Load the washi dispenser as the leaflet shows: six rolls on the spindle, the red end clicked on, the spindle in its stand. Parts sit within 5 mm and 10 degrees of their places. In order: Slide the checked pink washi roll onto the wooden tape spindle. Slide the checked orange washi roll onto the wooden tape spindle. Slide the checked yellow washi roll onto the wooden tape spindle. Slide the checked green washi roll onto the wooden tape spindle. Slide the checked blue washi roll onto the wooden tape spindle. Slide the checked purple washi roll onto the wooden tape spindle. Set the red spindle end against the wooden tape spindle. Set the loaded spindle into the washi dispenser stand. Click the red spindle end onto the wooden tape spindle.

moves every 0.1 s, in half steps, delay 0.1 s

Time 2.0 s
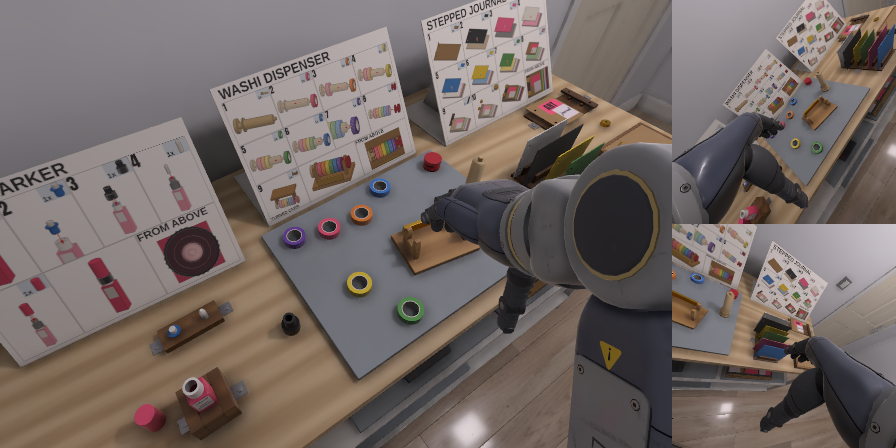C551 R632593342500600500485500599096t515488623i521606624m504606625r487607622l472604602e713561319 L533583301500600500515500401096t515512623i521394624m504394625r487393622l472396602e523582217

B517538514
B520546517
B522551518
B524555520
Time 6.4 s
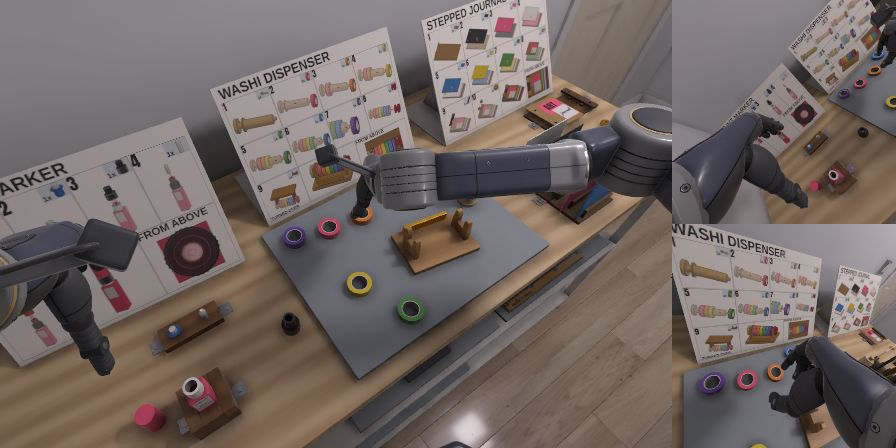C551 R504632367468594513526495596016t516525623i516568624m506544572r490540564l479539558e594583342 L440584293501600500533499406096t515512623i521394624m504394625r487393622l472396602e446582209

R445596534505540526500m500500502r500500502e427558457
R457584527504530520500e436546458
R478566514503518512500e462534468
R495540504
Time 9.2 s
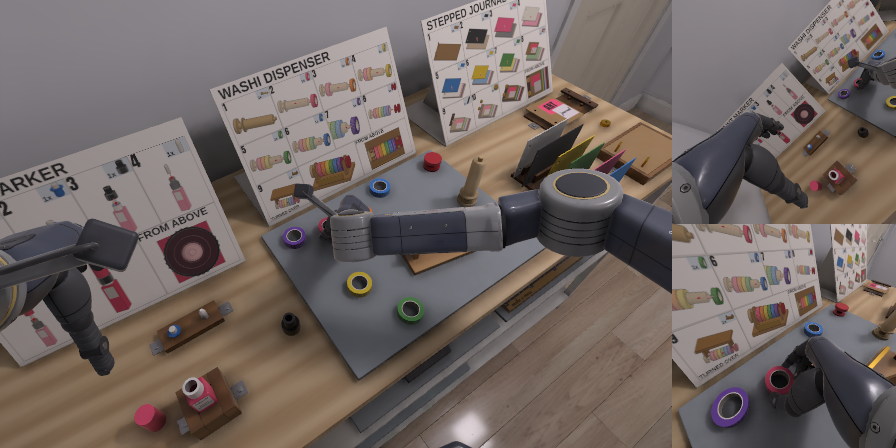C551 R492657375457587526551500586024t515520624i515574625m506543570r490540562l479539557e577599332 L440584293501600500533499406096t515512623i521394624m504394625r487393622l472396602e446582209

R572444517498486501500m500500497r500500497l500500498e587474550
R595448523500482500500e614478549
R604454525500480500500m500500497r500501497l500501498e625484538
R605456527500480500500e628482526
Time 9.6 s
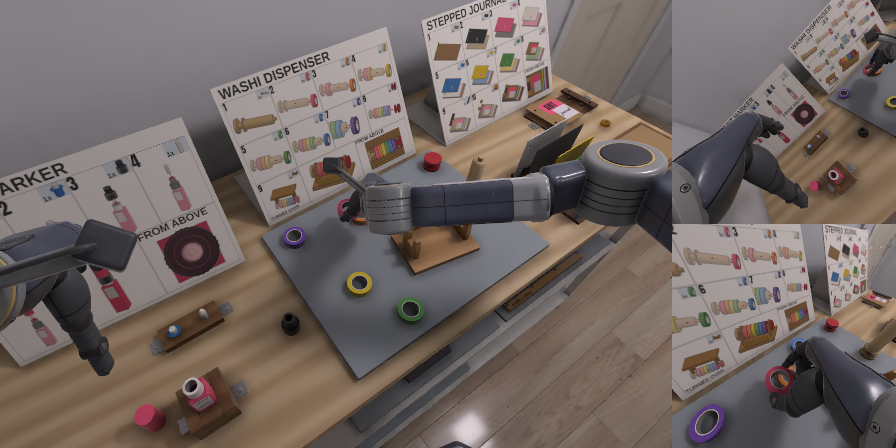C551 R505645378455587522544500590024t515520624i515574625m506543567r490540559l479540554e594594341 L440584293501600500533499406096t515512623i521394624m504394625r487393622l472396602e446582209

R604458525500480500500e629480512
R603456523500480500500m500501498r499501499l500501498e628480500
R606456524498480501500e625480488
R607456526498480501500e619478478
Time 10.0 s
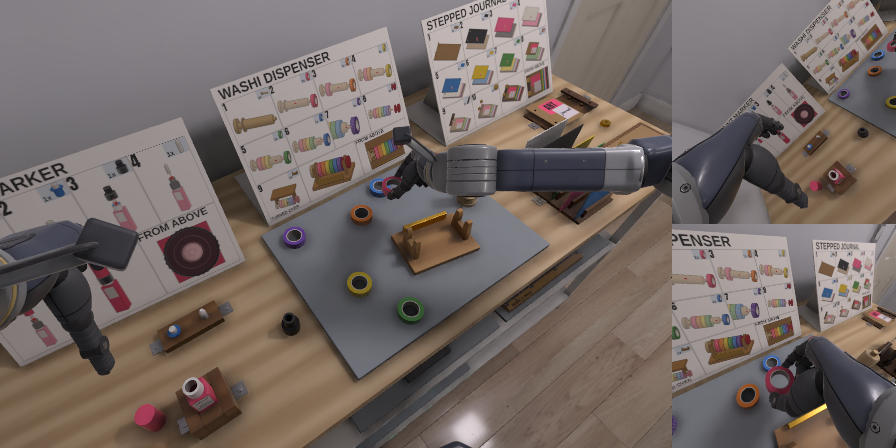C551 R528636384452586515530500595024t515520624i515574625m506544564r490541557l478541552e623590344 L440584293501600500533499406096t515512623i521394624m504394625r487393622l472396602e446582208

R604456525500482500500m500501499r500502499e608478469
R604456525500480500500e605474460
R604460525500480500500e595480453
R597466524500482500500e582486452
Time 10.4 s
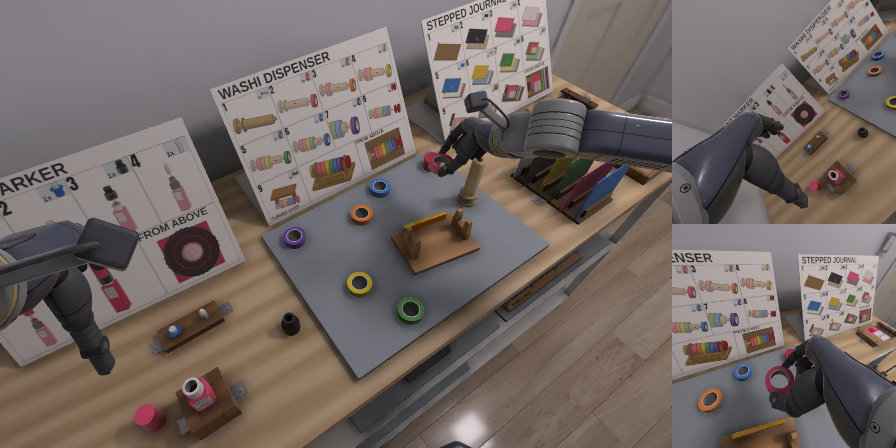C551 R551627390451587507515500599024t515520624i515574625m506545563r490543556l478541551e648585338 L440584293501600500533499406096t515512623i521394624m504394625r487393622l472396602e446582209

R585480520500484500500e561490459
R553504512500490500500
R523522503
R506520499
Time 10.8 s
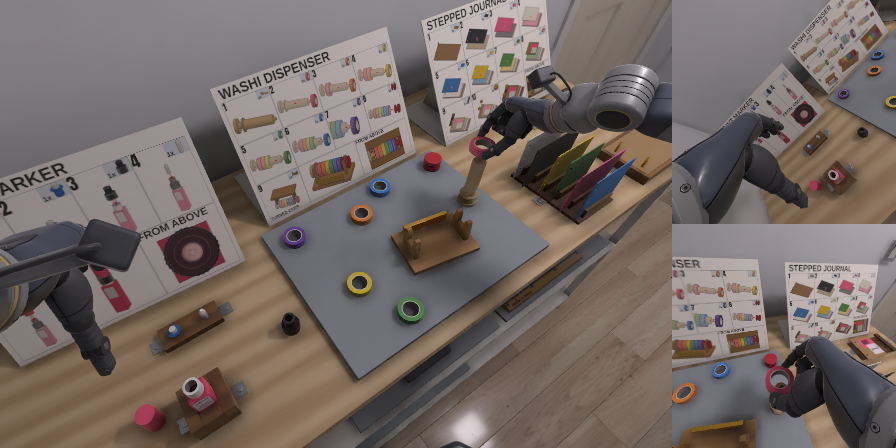C551 R568623394450587502504500600024t515520624i515574625m506545562r490543556l478541551e662583329 L440584293501600500533499406096t515512623i521394624m504394625r487393622l472396602e446582209

R502508499500500500500
hold
hold
hold
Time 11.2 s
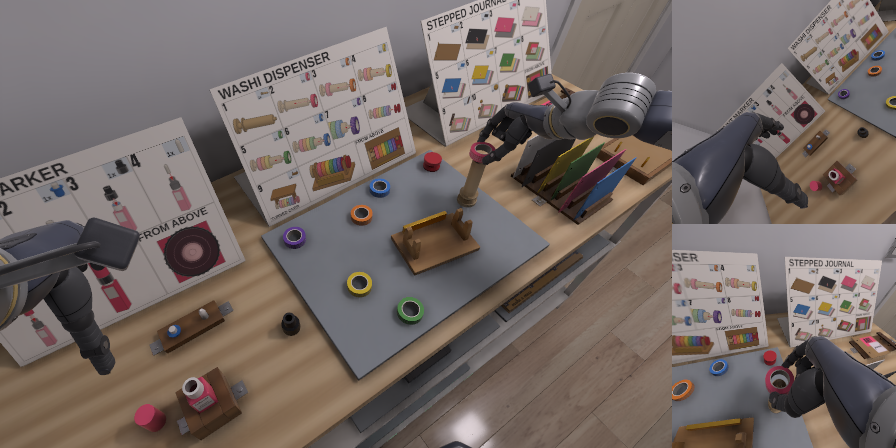C551 R569626395450586502504500600024t515520624i515574625m506545562r490543556l478541551e663585328 L440584293501600500533499406096t515512623i521394624m504394625r487393622l472396602e446582209

R501510497504500498500
R501522497506500498500t499517496
R503528497
R503534497e500520496
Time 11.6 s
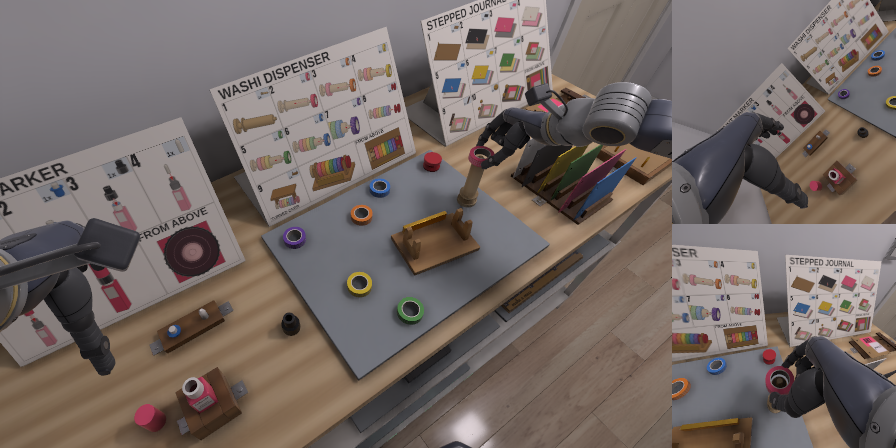C551 R569628394451587503503498600024t515520624i515574625m506545562r490543556l478541551e663587328 L440584293501600500533499406096t515512623i521394624m504394625r487393622l472396602e446582209

R501550497e497524497
R501562497t502517496e494534496
R501568497e493542494
R502566499e494544492
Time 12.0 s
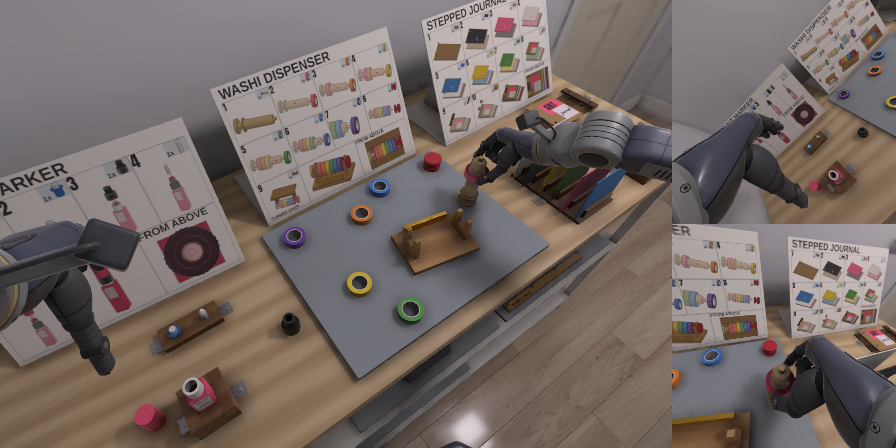C551 R569641394451587504503498600025t513520624i515574625m506545562r490543556l478541551e663593327 L440584293501600500533499406096t515512623i521394624m504394625r487393622l472396602e446582209

R502554499e493534494
R501538497e496522495
R501518497e497510499
hold
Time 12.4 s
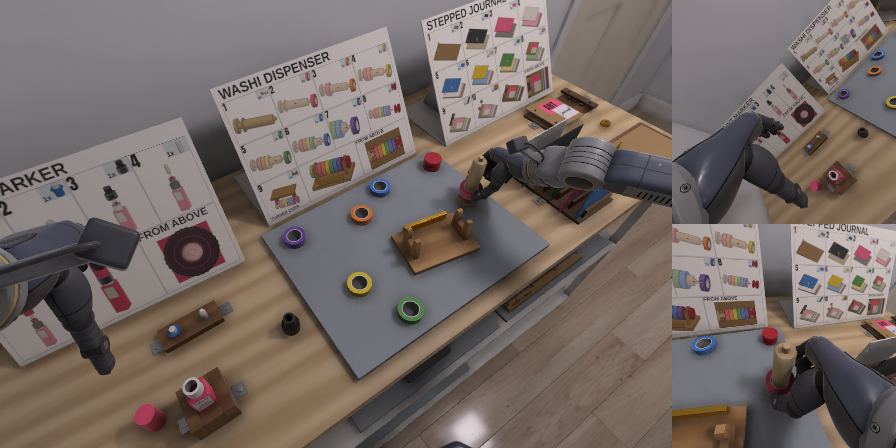C551 R569652394451587504503498600025t514519624i515574625m506545562r490543556l478541551e661600326 L440584293501600500533499406096t515512623i521394624m504394625r487393622l472396602e446582209

Rt503518497
hold
hold
hold
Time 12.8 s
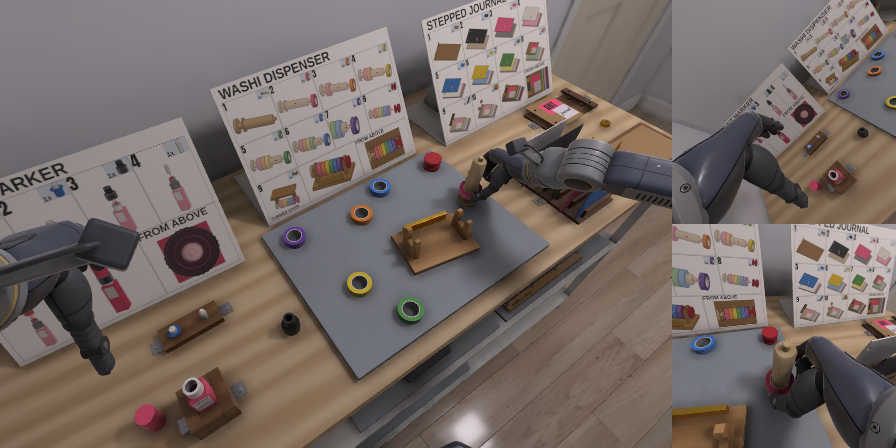C551 R569652394451587504504498600025t515519624i515574625m506545562r490543556l478541551e661601326 L440584293501600500533499406096t515512623i521394624m504394625r487393622l472396602e446582209

Rt501509499i501491499
R502500499t499500500i500499500
Rt500499500i500502500
R501494497t500498500i500503500
R501476497t500497500i500503500
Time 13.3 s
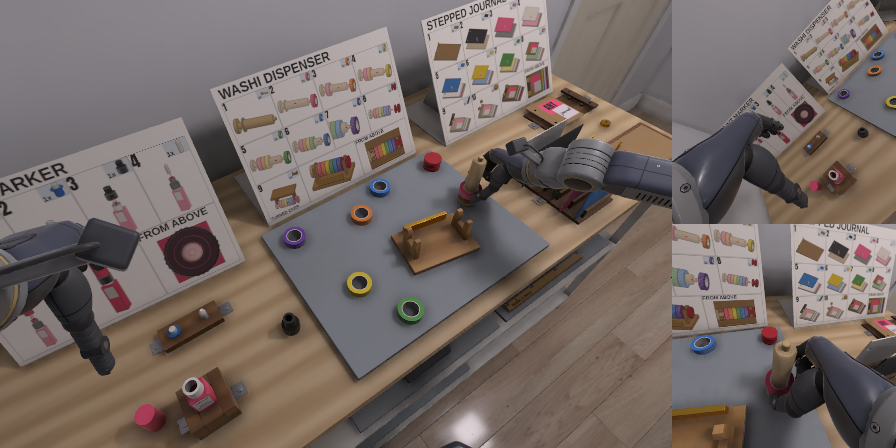C551 R569652394451587504504498600028t515517625i515575625m506545562r490543556l478541551e661601326 L440584293501600500533499406096t515512623i521394624m504394625r487393622l472396602e446582209

R502456499t500493500i500507500m500499503r500499502l500499501
R502434499i500505500m500499506r500500504l501497503e506460508
R499416498r500499504l501498505e507448510
R494408496m500500506r500497504e503446512
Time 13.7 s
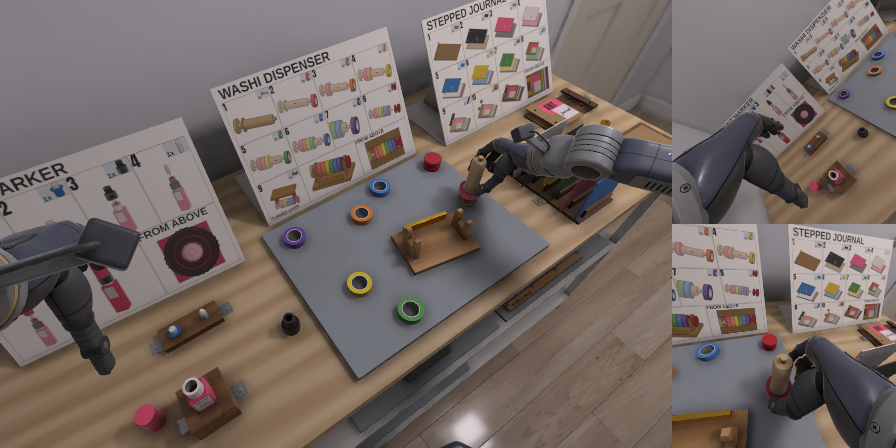C551 R569643394451587504504498600036t514512625i515582625m506544565r490542558l478540552e662596327 L440584293501600500533499406096t515512623i521394624m504394625r487393622l472396602e446582209

R482412494m500500506r500498504l500500502e491446519
R450442491m500499505r500499505l500501503e470466530
R418482485e442492542
R404520484498500501500t500501500m500500501l500500503e426514545
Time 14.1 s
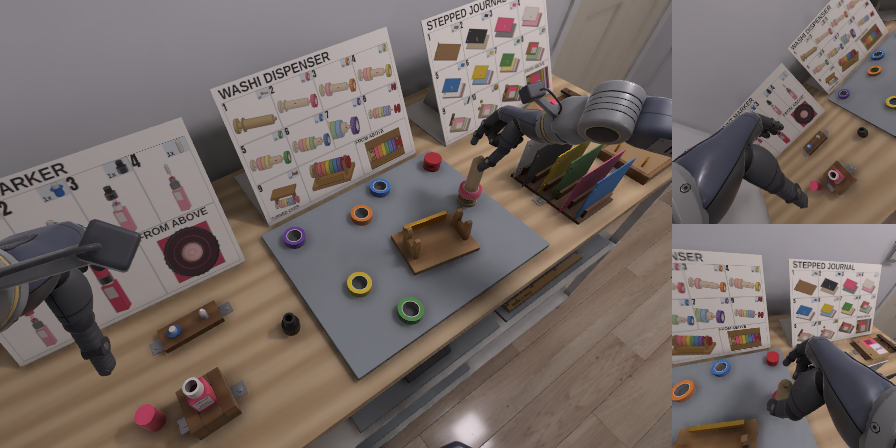C551 R563626393451587504504498600038t515510624i515582625m506544573r490540563l478539556e660585331 L440584293501600500533499406096t515512623i521394624m504394625r487393622l472396602e446582209

R402548483r500500501e421530540
R402558483e419532535
R403560483e414532528
R405558482l501500500e409534521
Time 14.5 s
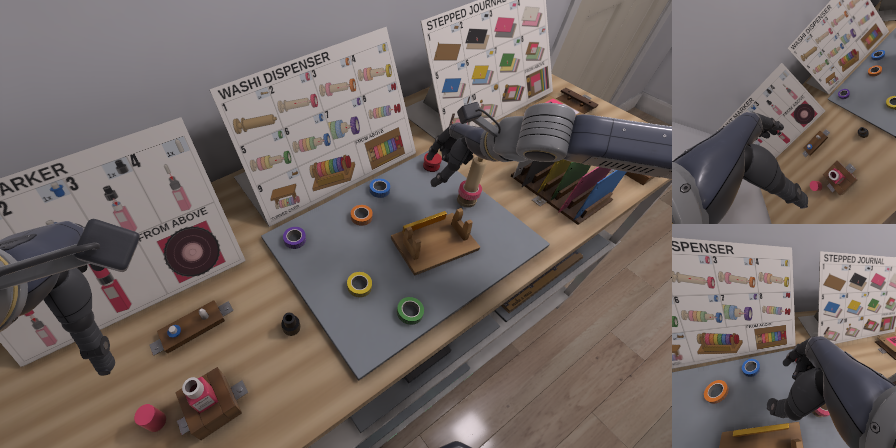C551 R541634390451587503503499600037t515511624i515582625m506544574r490540566l478539559e642590340 L440584293501600500533499406096t515512623i521394624m504394625r487393622l472396602e446582209

R405558482498500501500e406536514
R407558481e407532507
R412554483e411528501
R436542488501500502500e431522497
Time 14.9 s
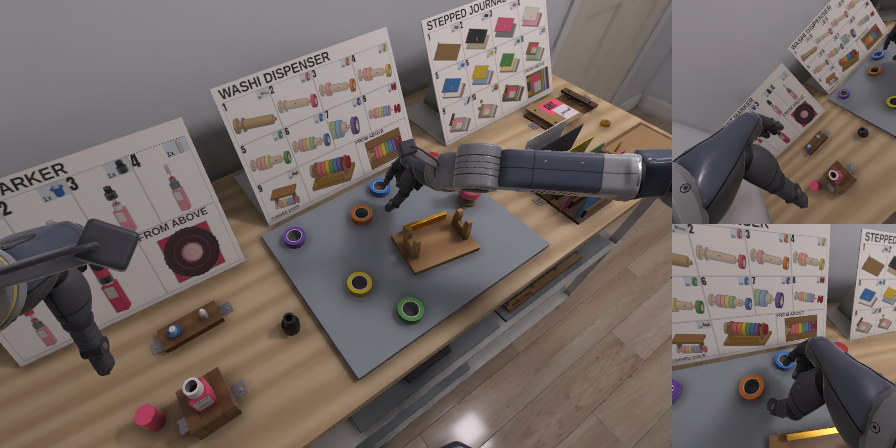C551 R520647386451587501503500600037t515511624i515582625m506544574r490540566l479539559e622597343 L440584293501600500533499406096t515512623i521394624m504394625r487393622l472396602e446582208

R462530492
R485514496
hold
R504498500
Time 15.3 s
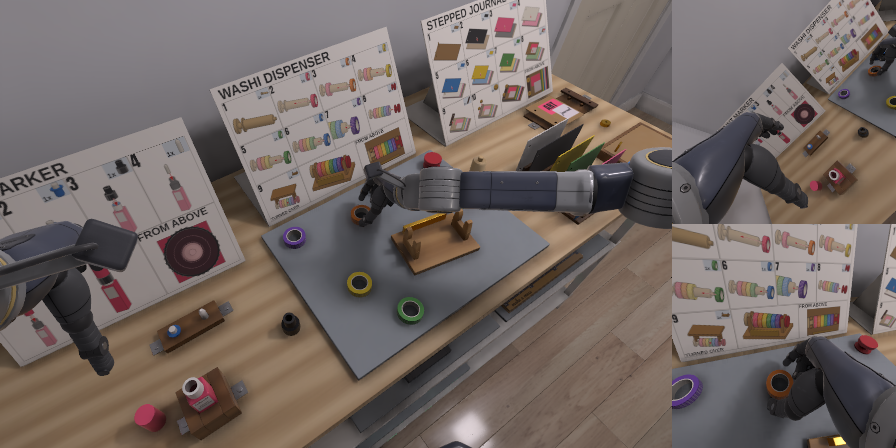C551 R509655384450587501503500600037t515511624i515582625m506544574r490540566l479539559e611601342 L440584293501600500533499406096t515512623i521394624m504394625r487393622l472396602e446582208

hold
hold
hold
R503508501t500504500i500495500
R504518505
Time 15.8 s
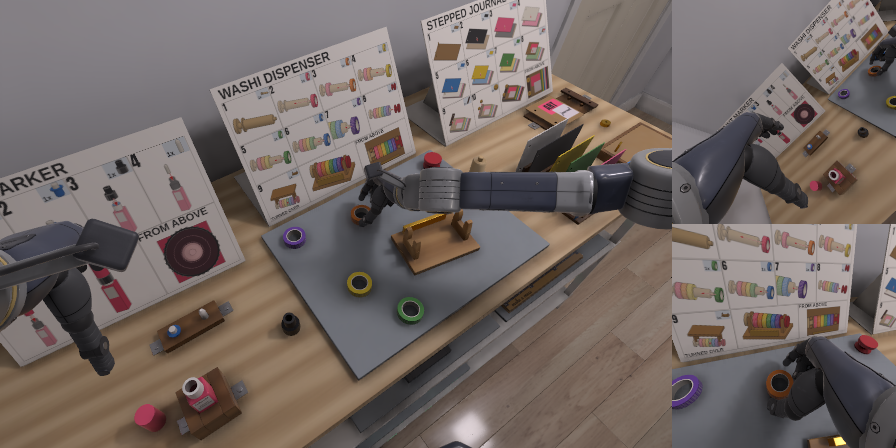C551 R509655384450587502503500600037t515511624i515582625m506544574r490540566l479539559e611601342 L440584293501600500533499406096t515512623i521394624m504394625r487393622l472396602e446582208

R503520503t500504500i500495500
R502516499t500504500i500495500
Rt500504500i500495500
R504502498t500504500i500495500
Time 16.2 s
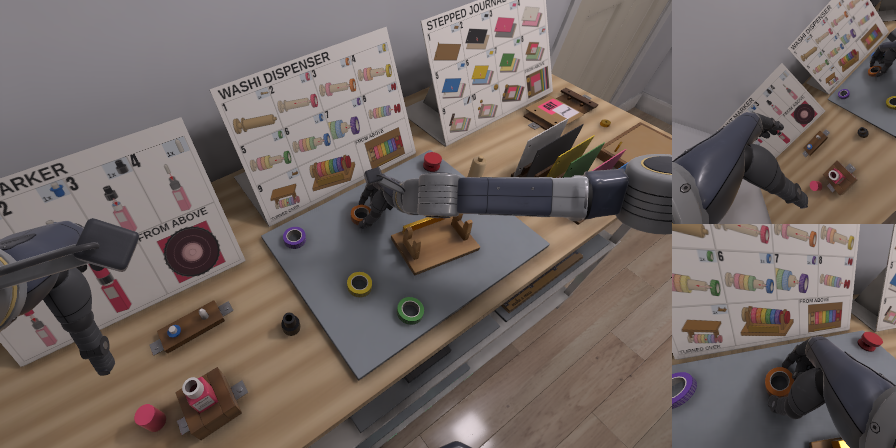C551 R509659385450587502503500600030t515515624i515576625m506544574r490540566l479539559e611603341 L440584293501600500533499406096t515512623i521394624m504394625r487393622l472396602e446582208

Rt500501500i500498500
Rt500507499i501493499m500500499r500500499l500500499
R502496499t501514497i502486497m500500497r500500497l500500497
R502490499t501518497i502483496
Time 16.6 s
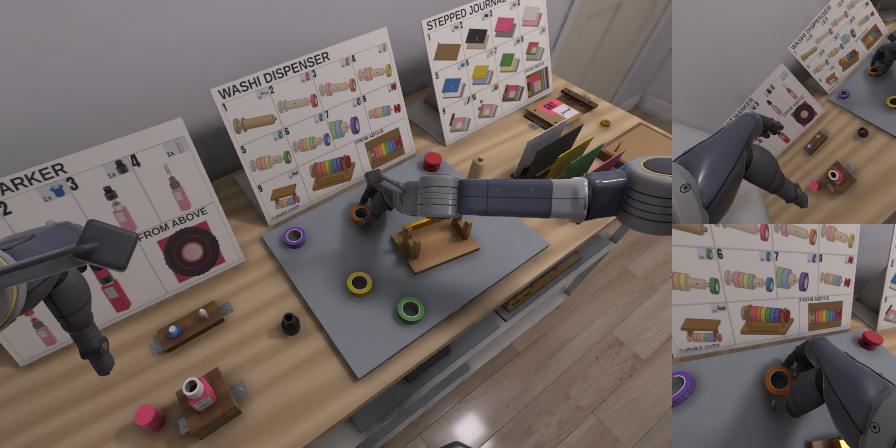C551 R510659385450587502503500600027t515517625i515574625m506544573r490540565l479539559e611603341 L440584293501600500533499406096t515512623i521394624m504394625r487393622l472396602e446582208

R502474499m500500497r500500497l501501497e501484506
R506458499t501517497i502482496m500500497r500500497l501501498e504476509
R518436501m500500497l501501498e522466510
R534420503t501517497m500500497r500500497l500500498e537462510
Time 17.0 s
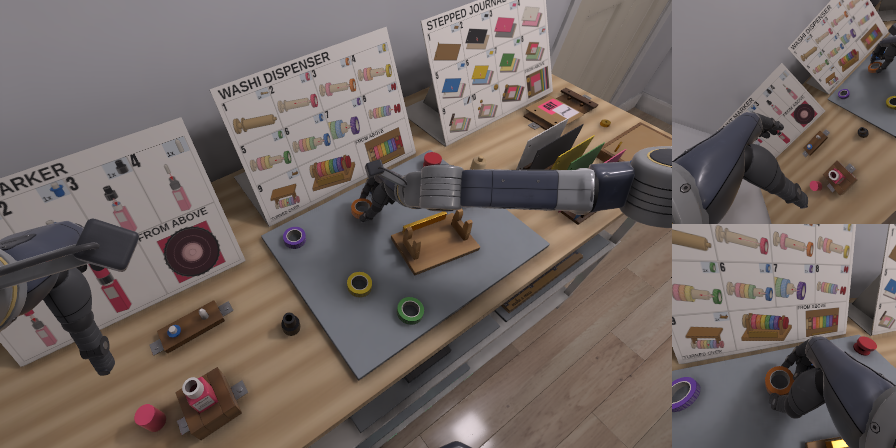C551 R510653385450587502503500600025t515518624i515573625m506544569r490540561l479540555e612600342 L440584293501600500533499406096t515512623i521394624m504394625r487393622l472396602e446582209

R561424506t501516497i501485497m500500497l500500498e561464506
R585438511t501518497i501483496m500500497r500501497l500500498e576472500
R600448516i502483496m500500497l500501498e592474491
R605454516m500500497r500501498e595476483
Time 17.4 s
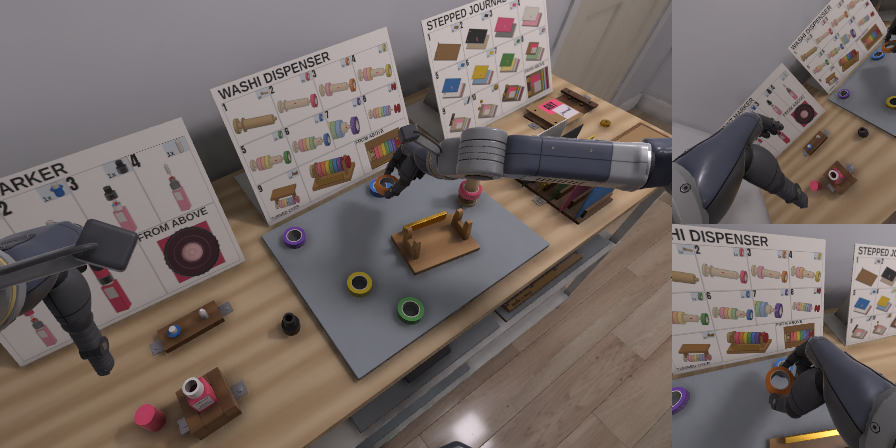C551 R525637387450587502503500600025t515518624i514573625m506544565r490541558l479540553e625593344 L440584293501600500533499406096t515512623i521394624m504394625r487393622l472396602e446582209

R606456514m500501498l500501499e590480477
R604456514e585482470
R604458514t502517497r499501499e583478465
R604458514t501514497i501485497e579478460
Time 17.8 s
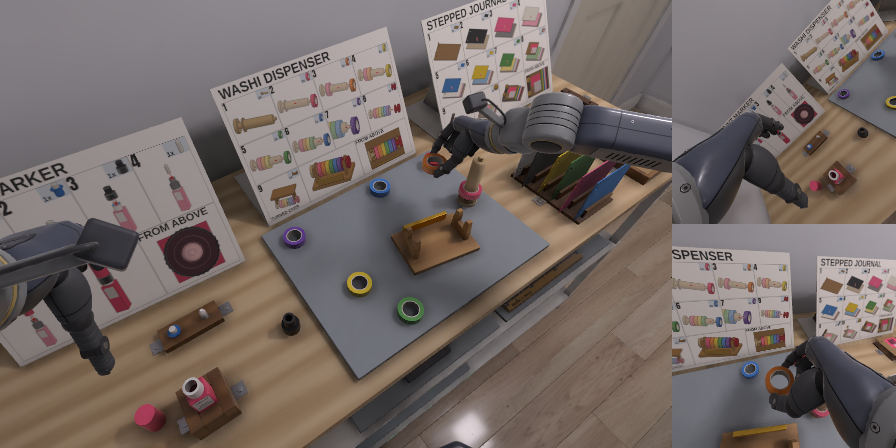C551 R548628391450586502503500600025t515519624i515573625m506545563r490541557l478541551e645588339 L440583293501600500533499406096t515512623i521394624m504394625r487393622l472396602e446582209

R600468514t501509499i501490499e568482460
R586478513t501507499i501492499r500501499
R555502507r500501500
R522522501
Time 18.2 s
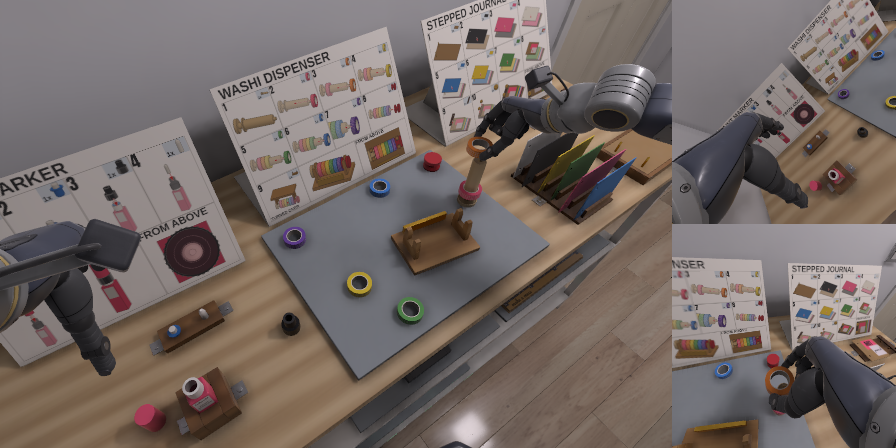C551 R568622395450586502503500600026t515518624i515573626m506545563r490542556l478541551e661585330 L440584293501600500533499406096t515512623i521394624m504394625r487393622l472396602e446582209

R504522500
R502508499
hold
hold
hold
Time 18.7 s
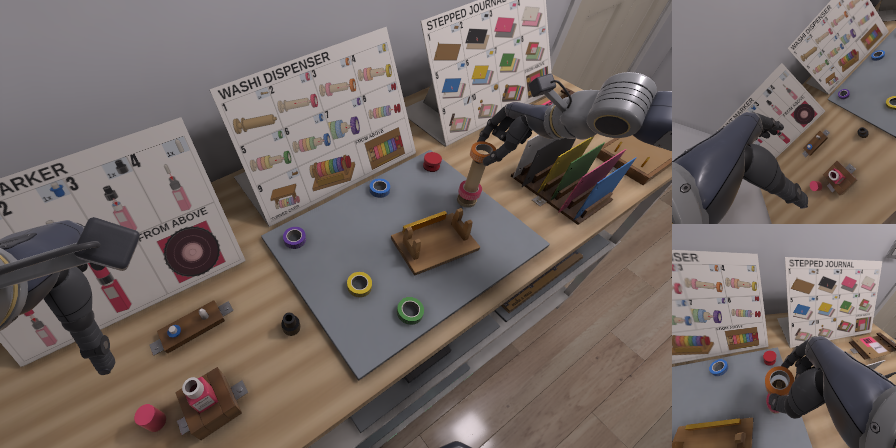C551 R569625395450587502503500600026t515518624i515573626m506545563r490543557l478541551e663587328 L440584293501600500533499406096t515512623i521394624m504394625r487393622l472396602e446582209

hold
hold
hold
R502510499
R502520499
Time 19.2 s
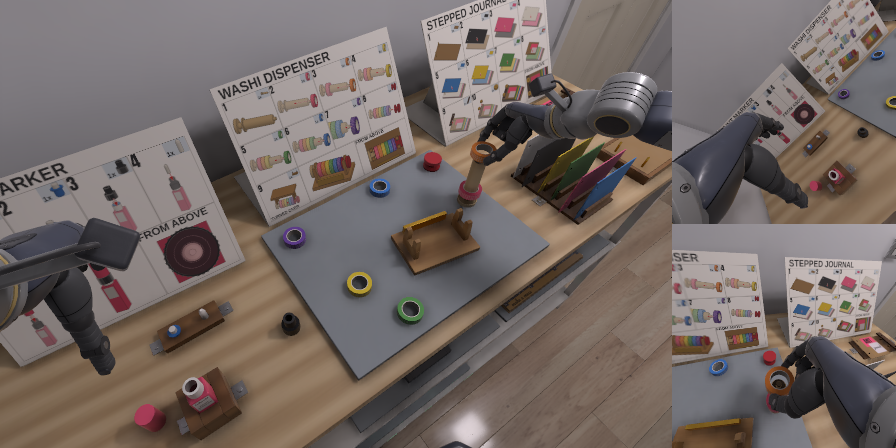C551 R569626395450587502503500600026t515518624i515573626m506545563r490543557l478541551e663587328 L440584293501600500533499406096t515512623i521394624m504394625r487393622l472396602e446582209

R502524499
R501528497
R501540497e497518497
R502552499e493522499
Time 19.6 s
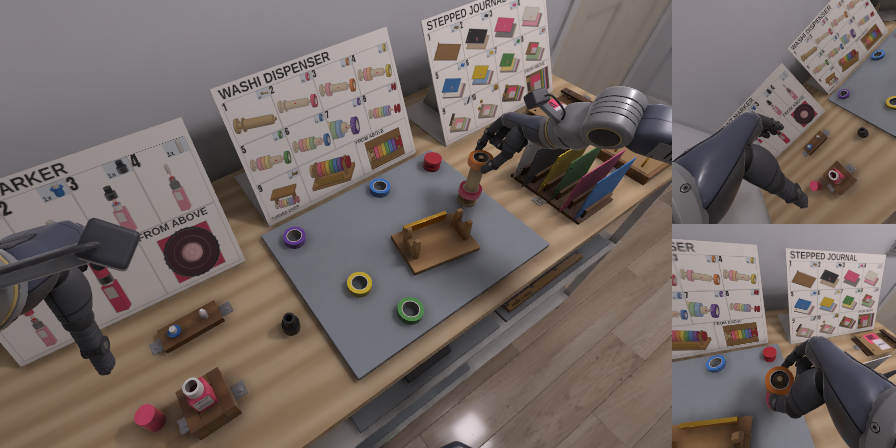C551 R569632395450587502503500600026t515518624i515573626m506545563r490543557l478541551e663590328 L440584293501600500533499406096t515512623i521394624m504394625r487393622l472396602e446582209

R502560499e494532496
R501560497e493536494
R501546497e494526496
R501532497
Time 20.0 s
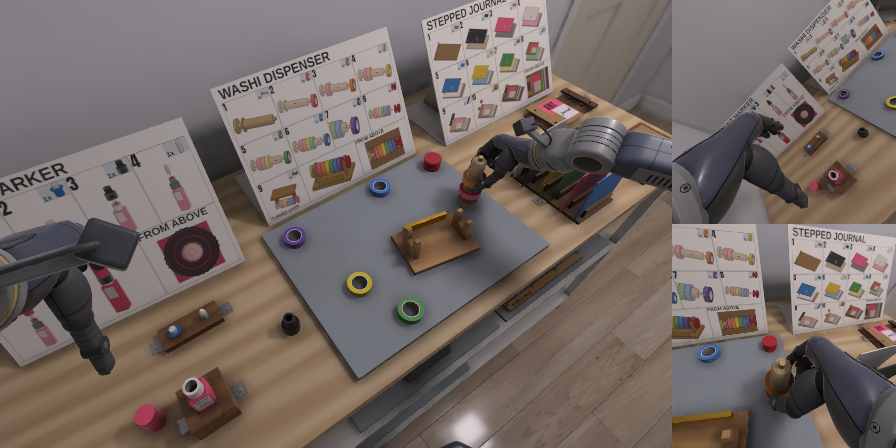C551 R569645395450587502503500600027t515517624i515573626m506545563r490543557l478541551e662597326 L440584293501600500533499406096t515512623i521394624m504394625r487393622l472396602e446582209

R501516497
hold
hold
R502498499
hold
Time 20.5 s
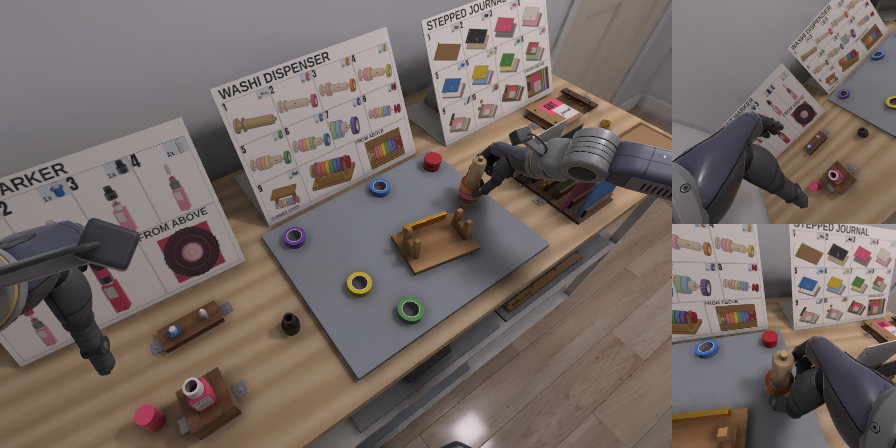C551 R569648395450587502503500600027t515517624i515573626m506545563r490543557l478541551e661599326 L440584293501600500533499406096t515512623i521394624m504394625r487393622l472396602e446582209

hold
Rt501506499i500494499
R502500499t500502500i500498500
Rt500499500i500501500
R501494497t500498500i501502500
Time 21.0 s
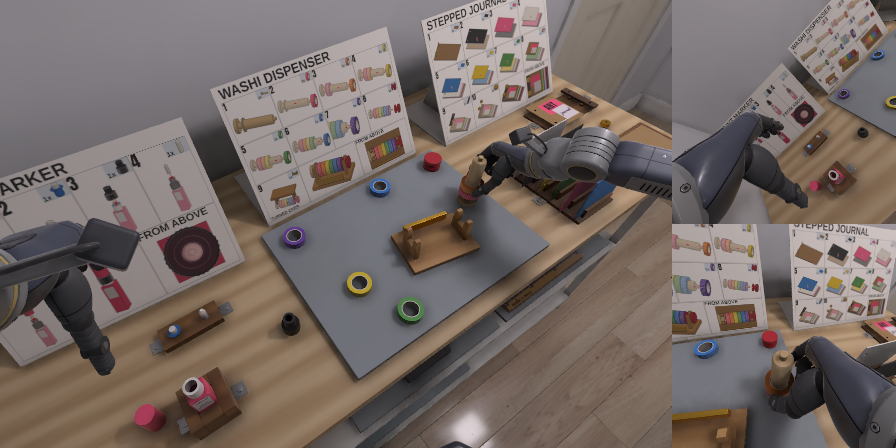C551 R569648395450587502503500600028t515516624i515574626m506545563r490543557l478541551e661599326 L440584293501600500533499406096t515512623i521394624m504394625r487393622l472396602e446582209

R501476497t500497500i500503500
R501454497t500496500i500504500
R501428497t500495500i500507500m500499505r500499502l500499501e504460509
R498412494t500497500m500498507r500498506l500498505e505448511
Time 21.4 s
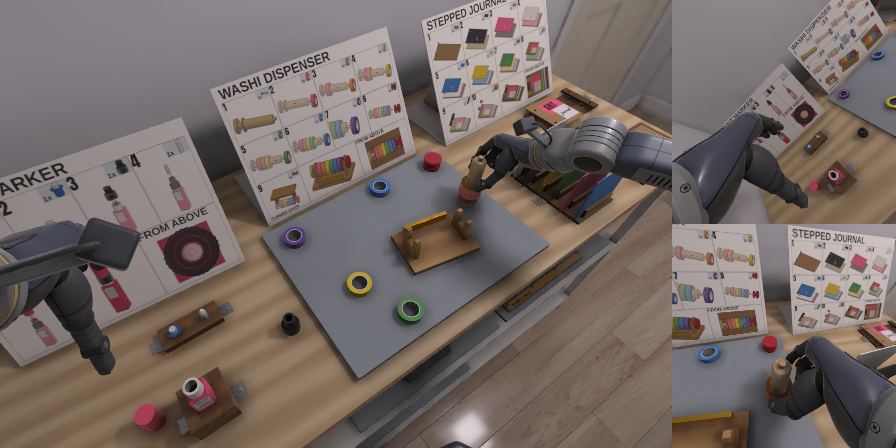C551 R569641395450587502503500600034t515513624i515578626m506545563r490543557l478541551e662597326 L440584293501600500533499406096t515512623i521394624m504394625r487393622l472396602e446582209

R484410483m500498508r500498506l500499504e497448514
R464420467m500500506r500499503l500499503e486458519
R441460449m500501504r500500502l501500502e470480526
R422502433r500500502e453502533
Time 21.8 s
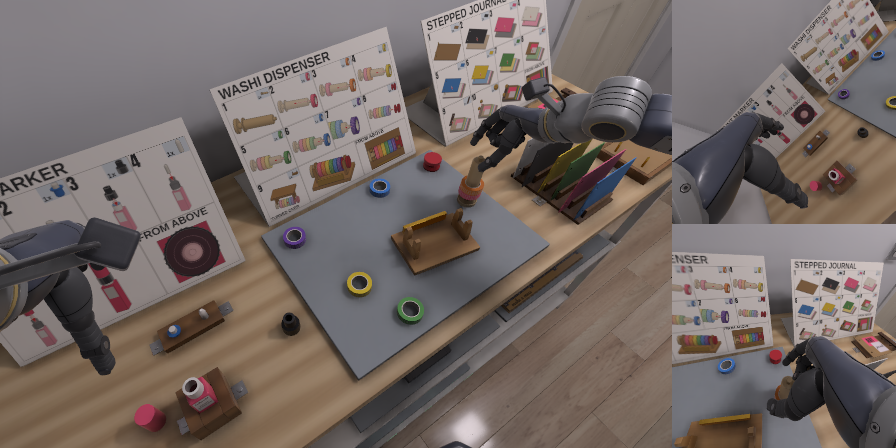C551 R563623390450587502503500600037t515510624i515583626m506543572r490540562l478540556e661586329 L440584293501600500533499406096t515512623i521394624m504394625r487393622l472396602e446582208

R414528426l501500502e441516536
R414540426m500500501r500500502l500500502e434526535
R416544425r500500502e425532532
R416544425l500500502e419532530
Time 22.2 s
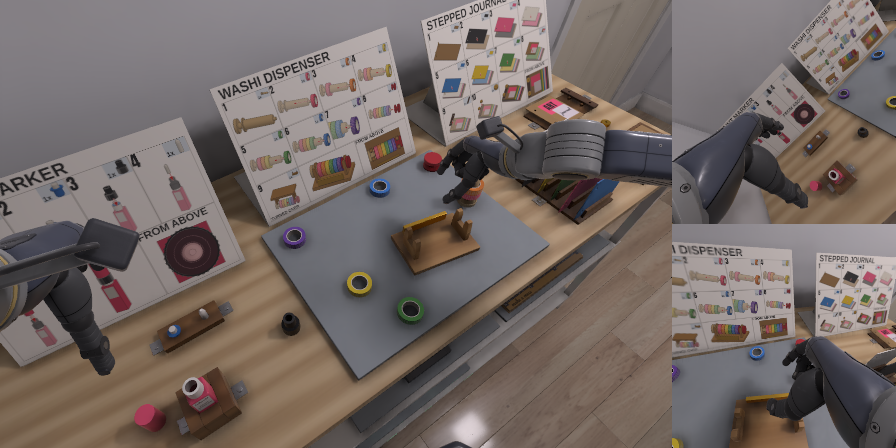C551 R544630374450587502503500600038t515510624i515583626m506544574r490541565l479539558e650589336 L440584293501600500533499406096t515512623i521394624m504394625r487393622l472396602e446582209

R416544425e409532526
R416544425e404534519
R416544425e399532513
R417544427e395532504
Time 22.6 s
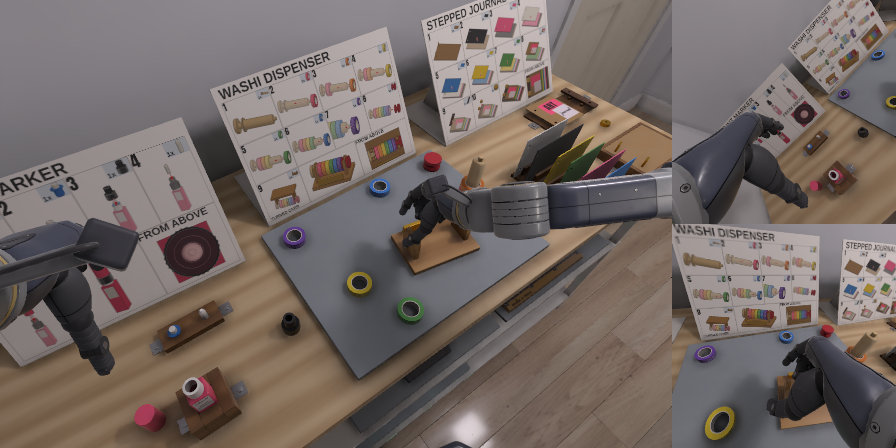C551 R525640357450587502503500600038t515510624i515583626m506544574r490541566l478539560e630596342 L440584293501600500533499406096t515512623i521394624m504394625r487393622l472396602e446582209

R419542428e398530496
R428544433e406528488
R453546455e438524487
R481542480
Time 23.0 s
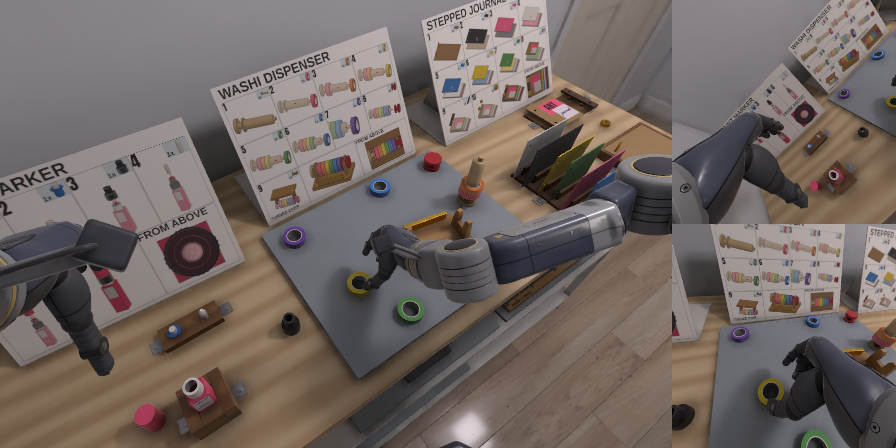C551 R508650342450587502503500600038t515510624i515583626m506544574r490541566l478539560e608603341 L440584293501600500533499406096t515512623i521394624m504394625r487393622l472396602e446582209

R496524495
hold
hold
hold
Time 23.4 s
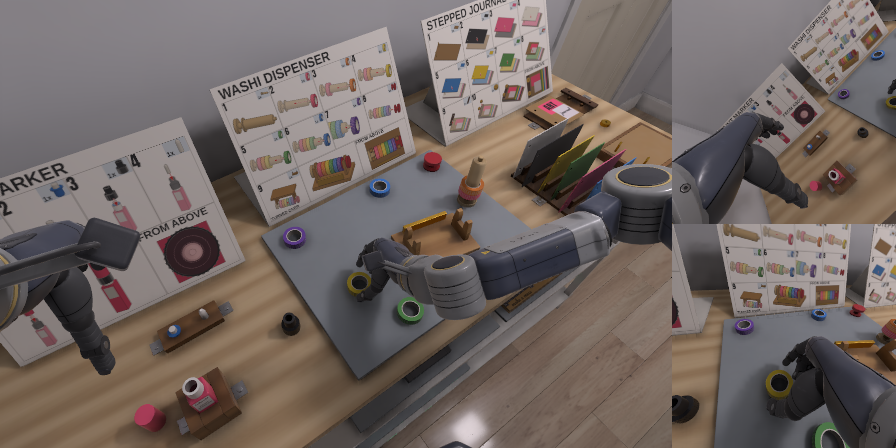C551 R507655341450587502503500600038t515510624i515583626m506544574r490541566l478539560e605606340 L440584293501600500533499406096t515512623i521394624m504394625r487393622l472396602e446582209

R501498497
hold
hold
hold
R503508501t500505500i500496500
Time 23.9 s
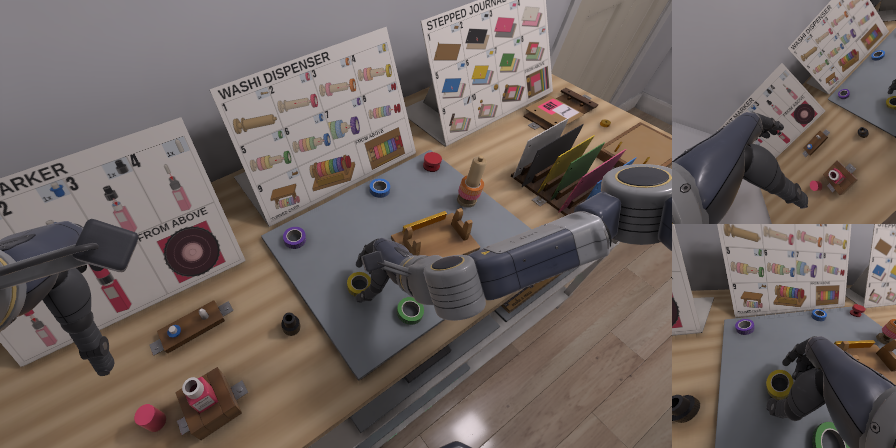C551 R506655341450587502503500600038t515510624i515583626m506544574r490541566l478539560e604606340 L440584293501600500533499406096t515512623i521394624m504394625r487393622l472396602e446582209

R503518503
R503520501i500496500
R502518499t500504500i500495500
Rt500504500i500495500
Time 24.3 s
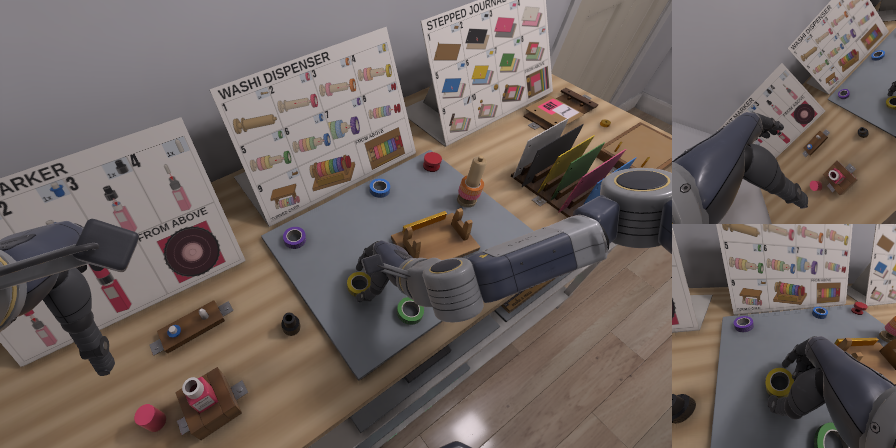C551 R506658342450587502503500600032t515515624i516579626m506544574r490541566l478539560e605608339 L440584293501600500533499406096t515512623i521394624m504394625r487393622l472396602e446582209

R504502498t500504500i500494500
Rt500501500i500498500
Rt500507499i500492498m500500499r500500499l500500499
R502496499t500514498i501486497m500500497r500500497l501500497
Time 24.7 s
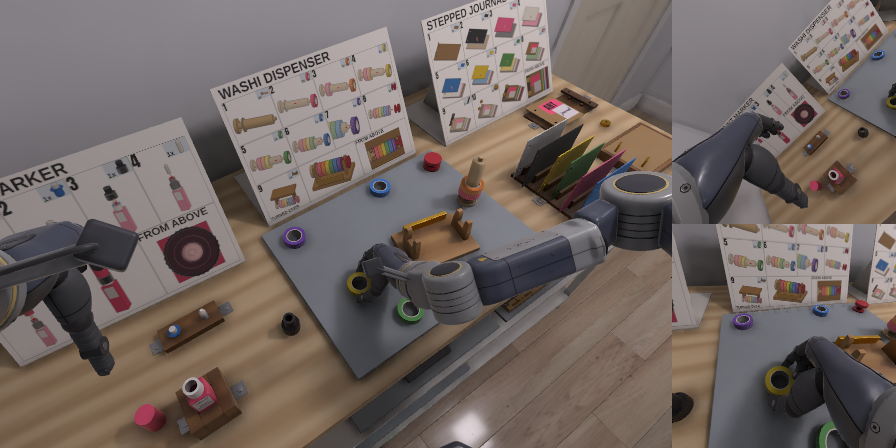C551 R506659342450586502503500600028t515516625i515575626m506544574r490541566l478539560e605608339 L440584293501600500533499406096t515512623i521394624m504394625r487393622l472396602e446582209

R502490499t501518497i502483496
R502472499m500500497r500500497l501501497e496484506
R505452502t501518496i502482496m500500497r500500497l501500498e500474511
R519432514m500500497l500500498e517466514
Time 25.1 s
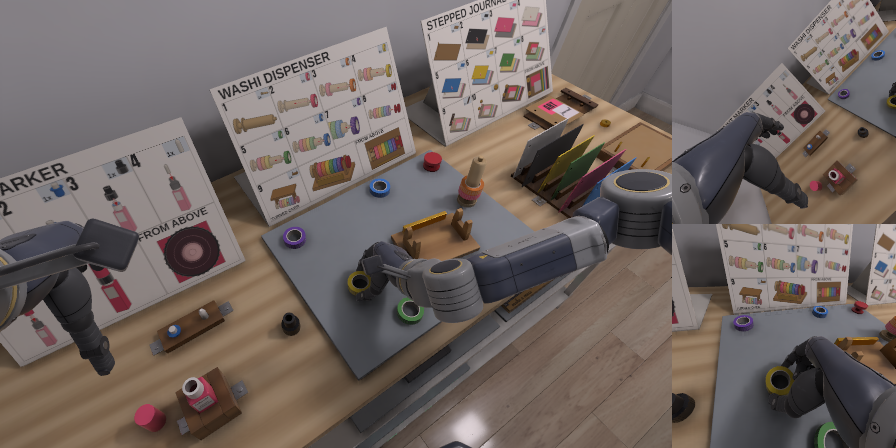C551 R506657342450587502503500600026t515518624i516573625m506544571r490540563l479540557e605607339 L440584293501600500533499406096t515512623i521394624m504394625r487393622l472396602e446582209

R538420527m500500497r500500497l500500498e540462518
R561430546e567464515
R580448564m500500497r500501497l500501498e593470508
R587458572e604474499
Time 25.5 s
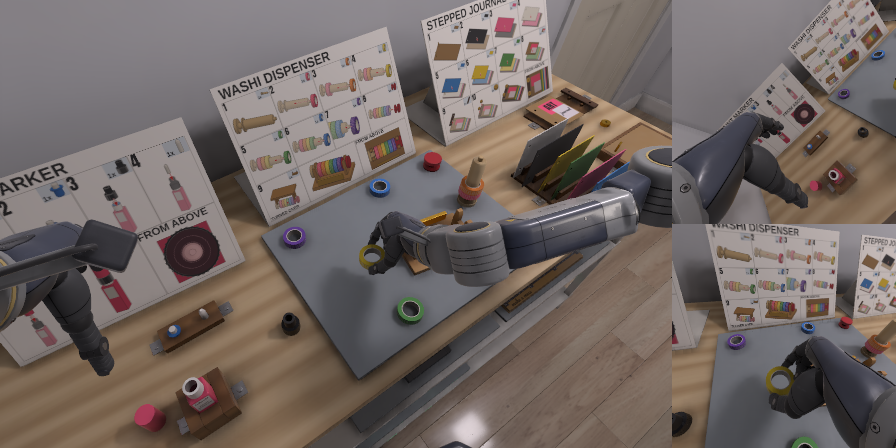C551 R512643346450586502503500600025t515518624i515573625m506544568r490540560l479540554e614599343 L440584293501600500533499406096t515512623i521394624m504394625r487393622l472396602e446582209

R590464573m500500497r500501498l500501498e600476490
R592464572e599476482
R592464572e594474475
R591464574m500501498r500501499l500501499e583474471
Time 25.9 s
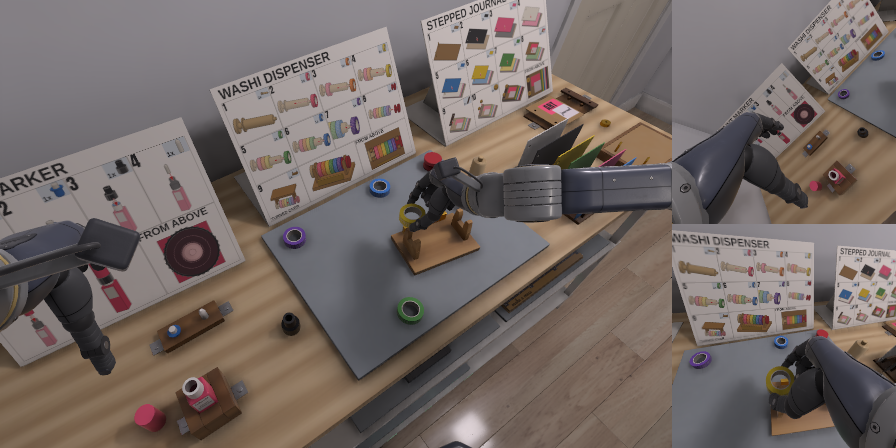C551 R533633365450587502503500600025t515518624i515573625m506544564r490541557l478541552e637594341 L440584293501600500533499406096t515512623i521394624m504394625r487393622l472396602e446582209

R592464574e577476467
R592464574e570474466
R590466573e558480467
R586472570e546484470
